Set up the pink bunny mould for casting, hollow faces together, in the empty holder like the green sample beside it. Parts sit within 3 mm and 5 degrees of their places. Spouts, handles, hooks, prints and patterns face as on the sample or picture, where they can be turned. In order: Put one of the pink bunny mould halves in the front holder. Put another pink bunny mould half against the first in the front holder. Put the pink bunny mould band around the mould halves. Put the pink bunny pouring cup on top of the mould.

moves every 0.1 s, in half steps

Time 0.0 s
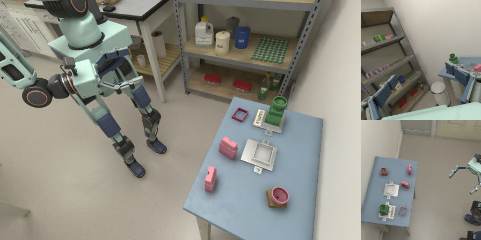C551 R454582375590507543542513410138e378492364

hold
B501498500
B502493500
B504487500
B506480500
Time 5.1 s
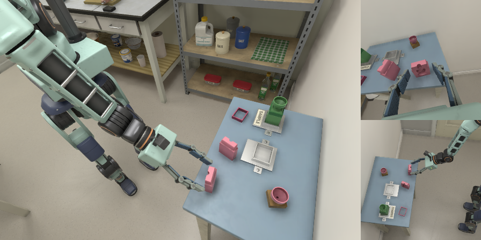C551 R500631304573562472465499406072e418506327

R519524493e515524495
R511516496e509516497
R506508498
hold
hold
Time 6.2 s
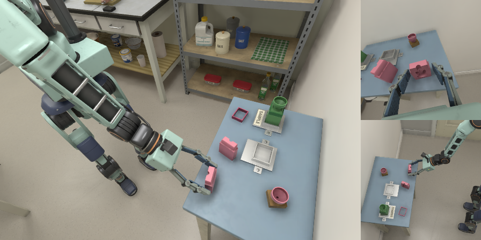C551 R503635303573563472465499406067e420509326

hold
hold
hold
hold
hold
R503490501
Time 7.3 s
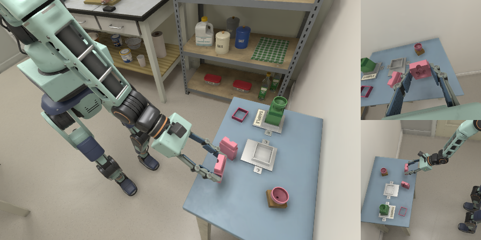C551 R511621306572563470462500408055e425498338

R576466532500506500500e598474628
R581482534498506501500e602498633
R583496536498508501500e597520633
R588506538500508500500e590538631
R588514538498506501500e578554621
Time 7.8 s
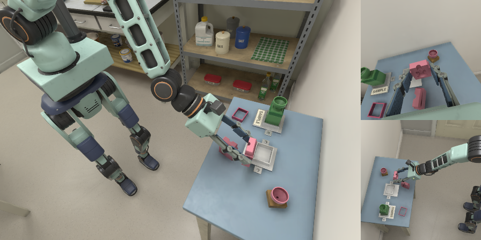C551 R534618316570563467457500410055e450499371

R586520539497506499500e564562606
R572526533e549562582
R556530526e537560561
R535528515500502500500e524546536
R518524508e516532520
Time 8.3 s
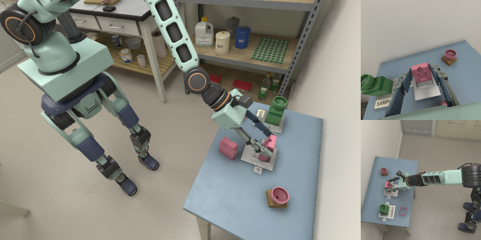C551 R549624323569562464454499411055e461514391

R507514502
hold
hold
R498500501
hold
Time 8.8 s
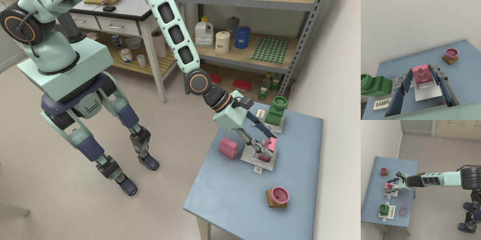C551 R550626323569562464454500411055e462516392

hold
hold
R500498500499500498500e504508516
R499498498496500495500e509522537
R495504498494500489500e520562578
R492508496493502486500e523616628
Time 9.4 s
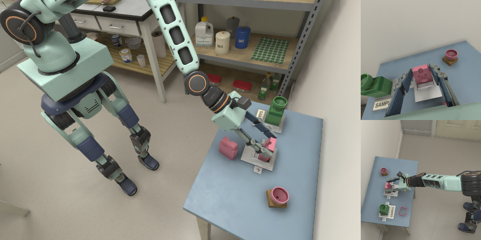C551 R550625323571560463454500411055e464521400

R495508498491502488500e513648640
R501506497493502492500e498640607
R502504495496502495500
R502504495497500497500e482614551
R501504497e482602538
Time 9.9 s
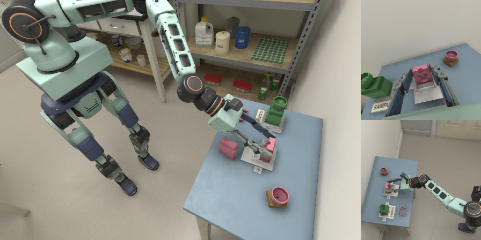C551 R550626324577551461455501411055e464553424

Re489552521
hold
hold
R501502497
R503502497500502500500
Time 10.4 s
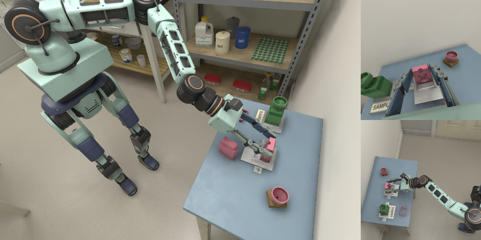C551 R550626324577551461455500411055e463560427

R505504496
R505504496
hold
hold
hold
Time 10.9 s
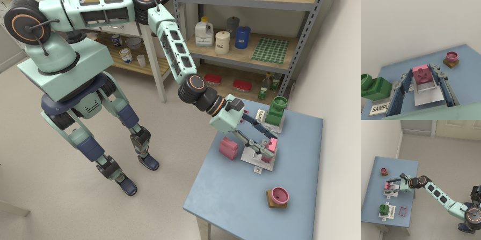C551 R550626323577550460454500411055e463559426

R501504497500500500518
hold
hold
hold
hold
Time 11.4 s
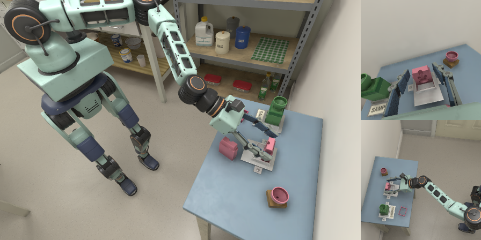C551 R551626323577550460454500411073e463560426

hold
hold
hold
hold
R497496503500496500500
R493492505500488500500
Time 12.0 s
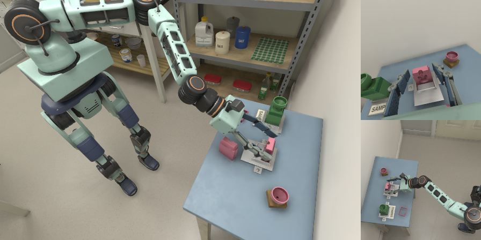C551 R550626323577550461455500411073e463560426

R489484504501478502500
R482480504501470504500
R476480504501466504500
R473484501501462504500
R470488498501460504500e515486437
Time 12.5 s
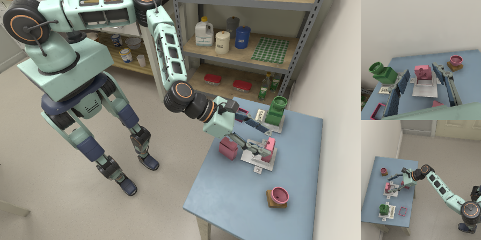C551 R545621324583553483481499402073e466558418

R469490496501462504500e517466424
R469490496501462504500e515452412
R468492495501460504500e510454409
R466492493499460504500
R466496493499462504500
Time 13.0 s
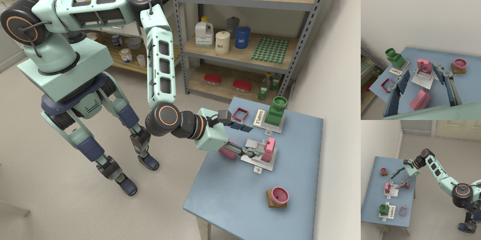C551 R537619323582556510513499401073e469550396

R465494491499462504500e497494420
R462496490499462504500
R462496488499460503500
R461500491499460503500
R461500491499462503500
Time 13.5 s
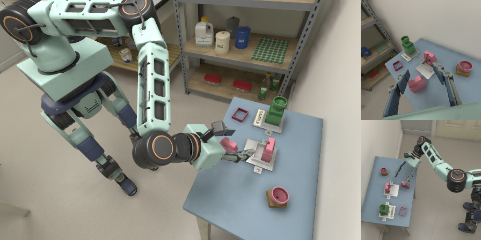C551 R526618321570559540551499414073e467551376

R459504492499464503500
R458510490499468503500
R460516489498474501500
R470520494498484501500
R482520496
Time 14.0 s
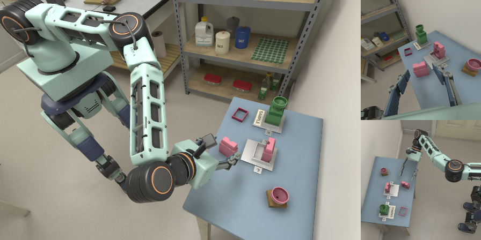C551 R515622318556561556571499430073e462555363

hold
R497504499500500500500
hold
hold
hold
R504508505
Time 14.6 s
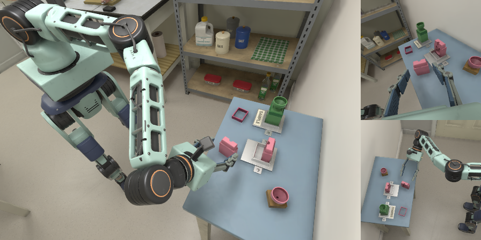C551 R514623318555562556572499430073e462556362

R510518509e501496502
R514530516e501494504
R517536517499500503500e501492504
R518538519e501496504
R517530517e502504506
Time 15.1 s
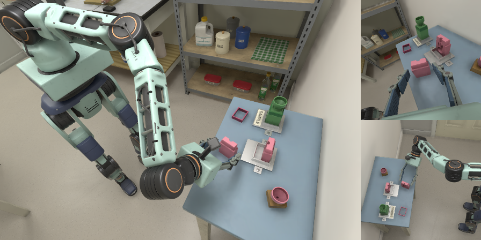C551 R519632323555562556572500430073e462555363

R513522512e501504504
R510514509e501504504
R504508505
R501504502
hold
hold
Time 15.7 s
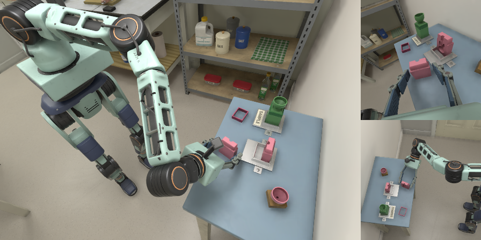C551 R520635324555562556572500430073e462556364

R500500500500500500469
hold
hold
hold
hold
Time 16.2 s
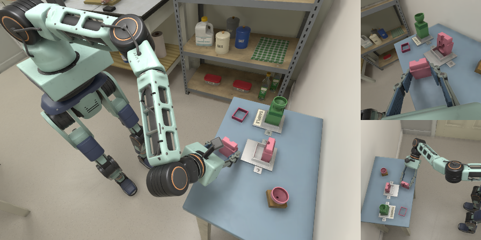C551 R520635324555562556572499430055e462556364

hold
hold
hold
R500484500
R503470501500504500500
R510466505500516500500
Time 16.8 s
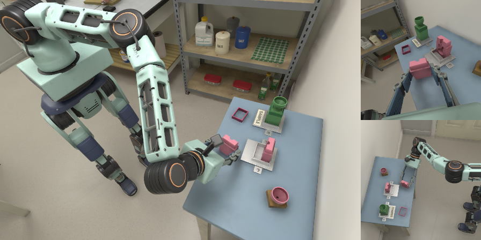C551 R521631324556562554570499428055e463554365

R520468508500528500500e519464553
R523476511500534500500e518464562
R523482511500536500500e516468562
R523488511501536502500
R525490510501536502500
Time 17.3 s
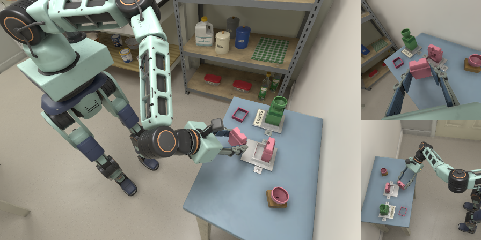C551 R526625327570562536546500411055e467544381

R524492508500538500500
R524494508500538500500e504472569
R524494508498538501500e502478570
R524494508499538503500e498476571
R523496504501538502500e495478563
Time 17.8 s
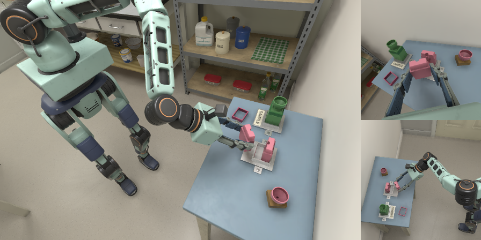C551 R533623329578563506508500400055e468536399

R522498503500536500500e493482558
R522500503500538500500e491484558
R522502501498538501500
R523502498498538501500
R521504494500536500500
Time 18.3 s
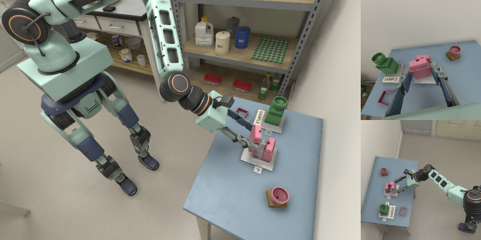C551 R540624329575563478473499404055e465532413

R518508491500532500500
R514508493500528500500
R511506494500520500500
R508502497500512500500
hold
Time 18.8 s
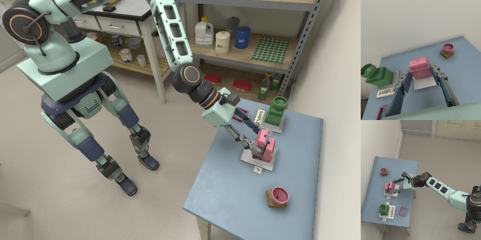C551 R543625327569563465455500411055e464531418

hold
hold
hold
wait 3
R507506495499502498500e502516506
R512510493
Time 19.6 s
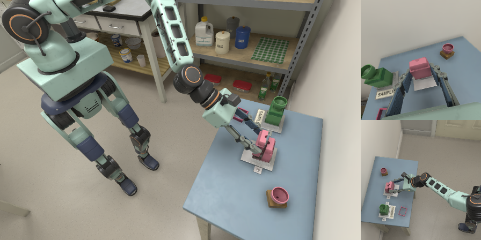C551 R543626327569562464454500411055e464533418

R512514493497500499500
R507516495
R503518497
R502520499
R500520500
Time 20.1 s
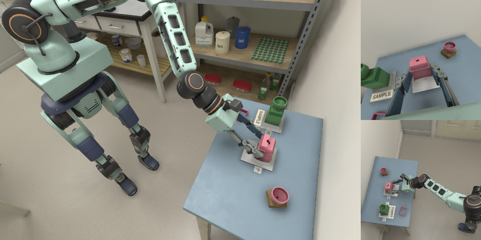C551 R545630326570562464454499411055e465538418

R498518501
hold
R500504500
hold
hold
R500504500500500500518
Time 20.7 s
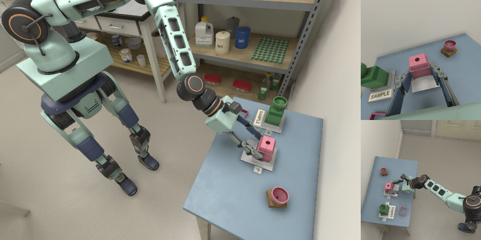C551 R545632326570561464454499411055e466540417

hold
hold
hold
hold
hold
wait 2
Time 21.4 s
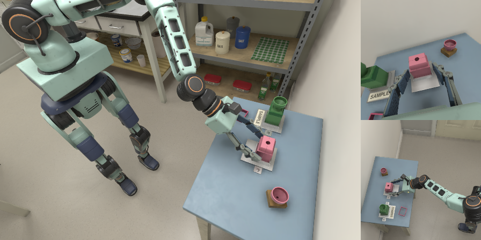C551 R545633326570561464454499411073e466540418

R489496506500502500500
R476492515500504500500
R461486533499506498500e483490553
R453484551497508499500e473492578
R460484576497510499500e461498597
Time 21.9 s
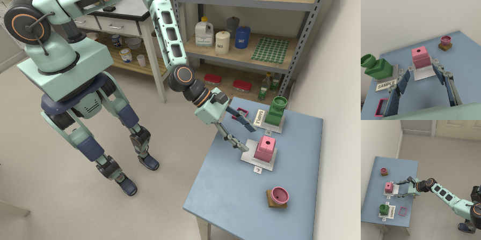C551 R537630333569561461451499413073e462538428

R473484591499512498500e446514615
R489486598499512498500e435530619
R498488599497512499500e432530606
R501492602497512499500e428528594
R501498596497510499500e434522575
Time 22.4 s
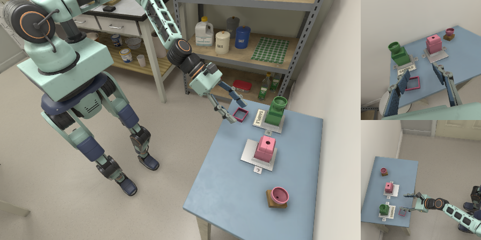C551 R534626362565559452441499419073e445544457

R501508585497508499500e443520559
R498518565499506498500e459524540
R498522541
R497520520
R498512507
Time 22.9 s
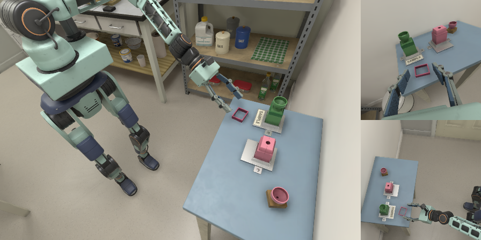C551 R533631374564558449438499421073e435549466

R501504502
hold
hold
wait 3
R505506496
R510514492
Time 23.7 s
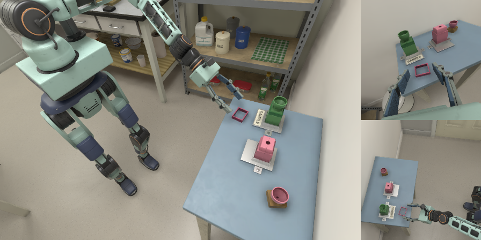C551 R534632374564558449438499421073e435549466

R516526486499500498500e507544491
R521534482e505564490
R522532484e506556487
R519528487e511540483
R513520489e512522485
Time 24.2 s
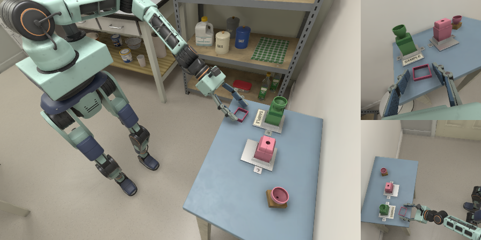C551 R539639370564557449438499421073e438561463

R510514492
hold
hold
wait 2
R500500500500500500468
hold
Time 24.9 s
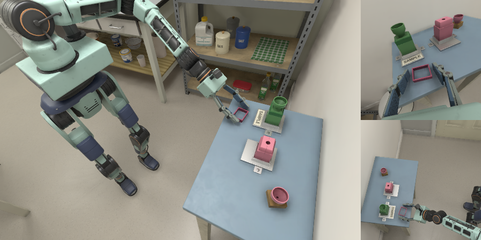C551 R540641369565557449439499421073e439562461

hold
hold
hold
hold
hold
hold
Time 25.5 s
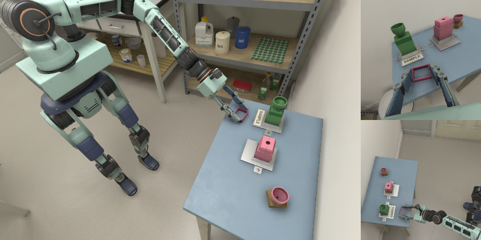C551 R540641369565557449439499421054e439562461

R502486495
R502470489
R504444477
R505424468500498500500
R510416452500496500500
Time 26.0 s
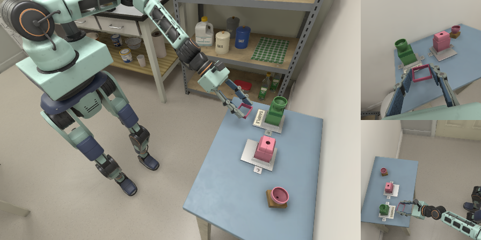C551 R541627364565557450439499420054e442554460

R513422436500494500500
R516440415500492500500e539494456
R518460404499488498500
R521480399499486498500
R521492399499486498500
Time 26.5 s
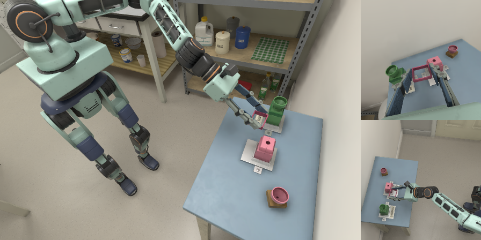C551 R546615339569557457447499415054e453553446

R518504408499486498500e544538416
R515508424499488498500e533536426
R509506450500492500500e521520448
R504504471500496500500e512512468
R502500487
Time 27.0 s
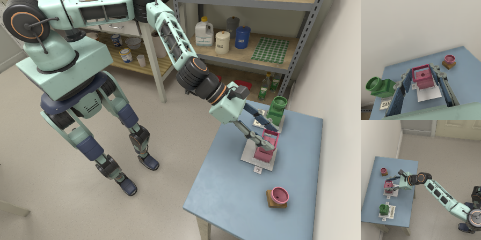C551 R549617324573557462454500411054e462559429

hold
hold
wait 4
R500508500
R500516500
R500518500
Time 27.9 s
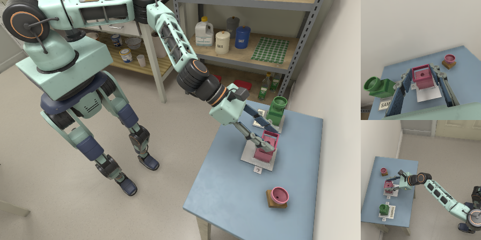C551 R549618324573557462454500411054e462560429

R500516500
R500516500
R500520500
R500526500
R500528500
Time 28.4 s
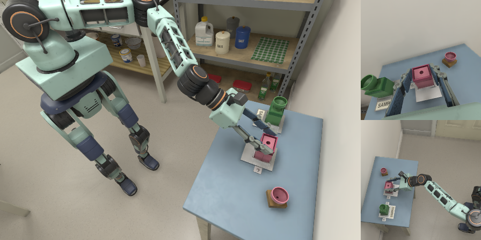C551 R549622324573557462454500411054e461563428

R500526500e497522497
R500522500
R500522500501498502500
R500520500
R500514500
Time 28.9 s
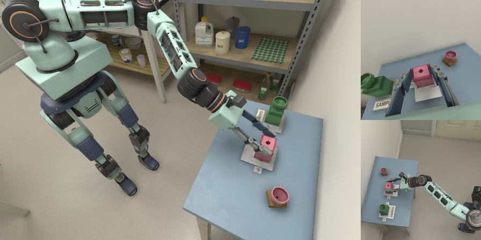C551 R549624324574556462454499411054e461565428

R500508500
R500502500
R500496500
hold
R500496500
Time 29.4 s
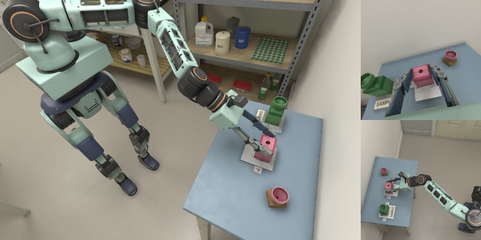C551 R549624324573557463455499411054e461564428

hold
hold
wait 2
R500502500
R500504500
hold
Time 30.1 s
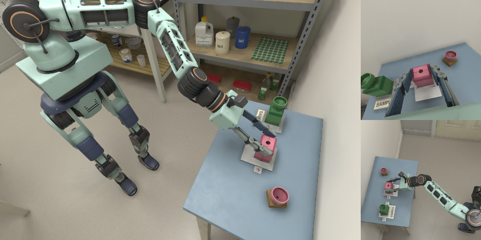C551 R549624324573557463455499411054e461564428

hold
R500502500500500500515
hold
R500500500
hold
